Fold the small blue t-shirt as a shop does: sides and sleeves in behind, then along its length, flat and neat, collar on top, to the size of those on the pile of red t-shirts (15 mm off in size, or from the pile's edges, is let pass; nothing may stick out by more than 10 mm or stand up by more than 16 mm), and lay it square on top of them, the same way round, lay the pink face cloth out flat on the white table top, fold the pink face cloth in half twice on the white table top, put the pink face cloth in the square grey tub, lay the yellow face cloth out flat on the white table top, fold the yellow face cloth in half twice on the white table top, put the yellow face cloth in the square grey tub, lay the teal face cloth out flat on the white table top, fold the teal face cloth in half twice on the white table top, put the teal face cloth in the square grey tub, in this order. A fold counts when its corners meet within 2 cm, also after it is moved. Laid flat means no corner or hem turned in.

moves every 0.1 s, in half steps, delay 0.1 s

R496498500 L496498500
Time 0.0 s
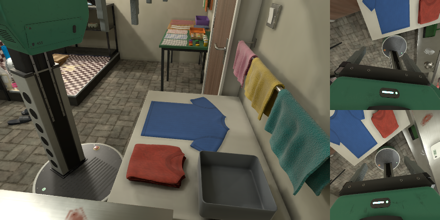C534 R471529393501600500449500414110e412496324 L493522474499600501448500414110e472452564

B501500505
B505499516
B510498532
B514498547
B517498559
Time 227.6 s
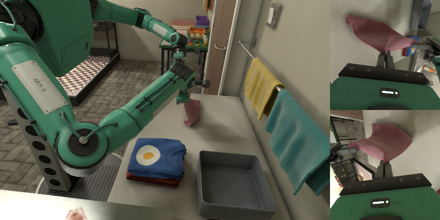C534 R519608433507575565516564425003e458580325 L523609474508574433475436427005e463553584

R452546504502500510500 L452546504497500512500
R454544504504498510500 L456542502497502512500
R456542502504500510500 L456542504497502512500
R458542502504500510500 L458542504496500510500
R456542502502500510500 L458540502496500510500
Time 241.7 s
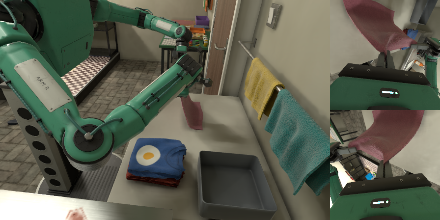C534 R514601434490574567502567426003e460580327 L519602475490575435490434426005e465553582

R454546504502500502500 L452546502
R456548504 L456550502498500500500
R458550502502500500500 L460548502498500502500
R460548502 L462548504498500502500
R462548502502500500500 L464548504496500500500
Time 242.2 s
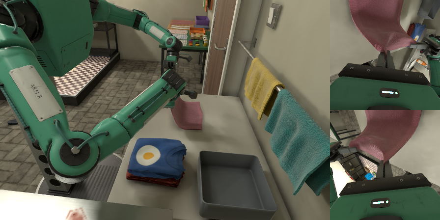C534 R503614435490573568501568427003e451586324 L507615476489573433491432427005e458556586

R466546502502500500500 L466548504
R468548501 L468548503
R472546499 L470546501498500500500
R472544499502500500500 L472544501
R472540501 L472540501498498500500e492510500
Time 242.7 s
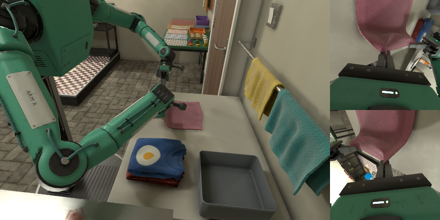C534 R494627435490572569501569428003e443592323 L499628477489572431490430429005e453560587

R470538501 L472538501498498500500e494508500
R470534501 L470534501498500500500
R470532501 L470532503
R472528501e486506497 L472528503
R472524501 L474524501
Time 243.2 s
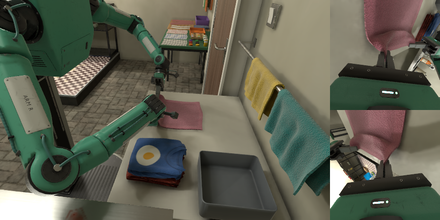C534 R487637436490571569502570428003e437596322 L492638478489571430491429430005e450563588

R484514501 L482514501
hold
R498498498
hold
hold
hold
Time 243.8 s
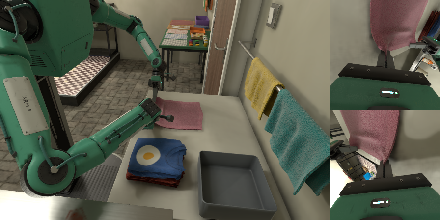C534 R484641436490571569502570428003e435597322 L488642478489571430491429430005e449564588

R494498500 L494498498
R490500500 L490498498
R486500501 L488498501
R484498501 L486500501
R486498501 L486500501
R490500500500500500510 L488498501500500500510
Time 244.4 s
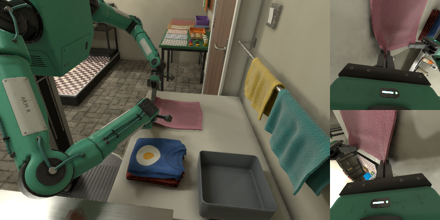C534 R482641437490571569501570428003e434597321 L486642478489571430491429430005e448563589

R494496502 L492494496500500500508
R496492504500500500516 L496492494500500500509
R496490504 L498490494
R496492500 L498490498
R498492490 L500494510
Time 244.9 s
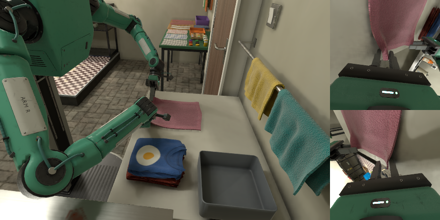C534 R480640437490572569501570428025e434597321 L485641478489571430491429430024e448563589

R497496478 L501496526
R495498470 L502498534
R495498468 L502498536
R497498470 L502498536
R497498474 L502498534
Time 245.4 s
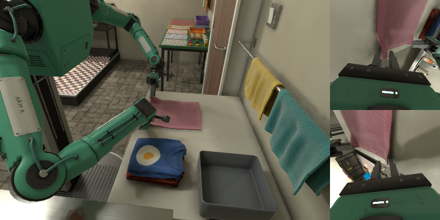C534 R480639433490572569501570428025e432595317 L485640483489571430491429430024e444560592

R497498480 L501498530
R495494486 L501496526
R495486488 L501490522
R498478490 L501482518
R498470492 L499472514
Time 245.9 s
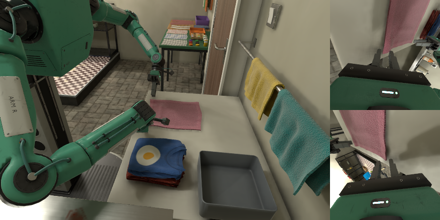C534 R479638427490572569501570428025e430593314 L486639492489571430491429430024e441557595

R500466494 L499464512
R500466496 L498460508
R498470496 L500464506
R498480498 L500478502
hold
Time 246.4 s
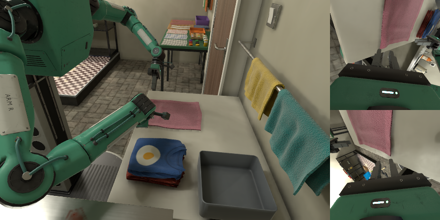C534 R479630426490572569501570428025e430590312 L487631495490571430491429430024e438551597

R498498500
L498498500
R498498500 L500496500
R498492506496502498500 L510490498506500500500
R501486514490504498500 L522484495510498498500
R501480520486508497500 L532478495514498497500
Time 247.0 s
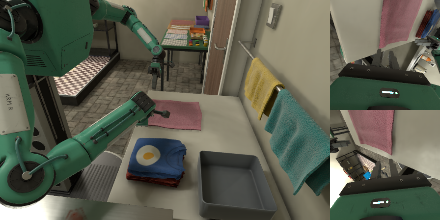C534 R479628427491572568501569427025e431590312 L488629495489572431491430429024e438551597

R501476526482510497506 L538474494516498497507
R501474532480510497500 L546472494520498497500e541498484
R502476536478510497500e558500543 L552472494522498497500
R502478542476512497500 L558474491524498497500
R504480546474512495506 L560478489524498497505
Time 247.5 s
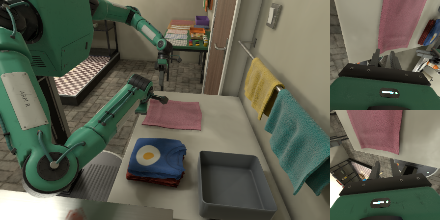C534 R480623434498583556496556417031e442590320 L499623494492582443490443419031e446551594

R504488552474510495500 L562486489524498495500
R503494558474506499500 L564490489524498495500
R505498562474504501500 L565496487522498497500
R507498564472502501500 L567498485520498497500
R507502568472500501500 L565502481520500497500
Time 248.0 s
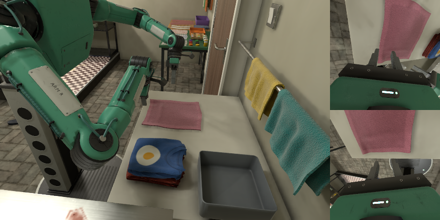C534 R481621449503594535490535407037e460591341 L516620492496592461490461408036e461553585

R507502570474498503500 L565502479520500497500
R507506570476500503500 L563506479518500497500e561500443
R509506570476500501500 L559508477516500497500
R507510570478500501500e529474607 L557510475516500497500
R509512568480500501500 L553512478516500499500
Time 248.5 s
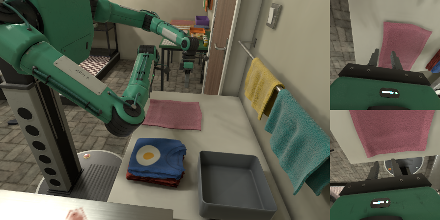C534 R484622465501599513489513401037e473588371 L532622487497597476490476404036e477555571

R509514562482500501500 L549514478514500497500
R507512556484500501500 L541516480512500497500
R504512548486500501500 L535514482510500498500
R504510540488500501500 L527512485510500498500
R503506522 L516506491
